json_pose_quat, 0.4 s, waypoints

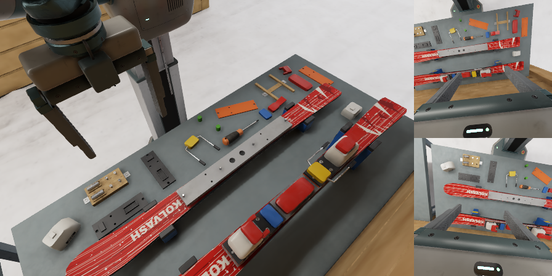R 544 -328 491, 0 0 -100, 0 100 0, 128. L 615 173 616, 0 0 -100, 0 100 0, 128. Base. Camera 833 -361 801, -48 33 -81, 62 78 -4
{"right": {"position": [0.544, -0.328, 0.491], "rotation": [0.001, 0.000, -1.000, -0.001], "gripper": 0.128}, "left": {"position": [0.615, 0.173, 0.616], "rotation": [0.002, 0.000, -1.000, -0.001], "gripper": 0.128}, "base": [0.000, 0.000, 0.000]}

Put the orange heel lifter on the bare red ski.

{"right": {"position": [0.542, -0.330, 0.486], "rotation": [0.001, 0.013, -1.000, -0.001]}, "left": {"position": [0.611, 0.174, 0.610], "rotation": [0.001, -0.009, -1.000, -0.001]}}
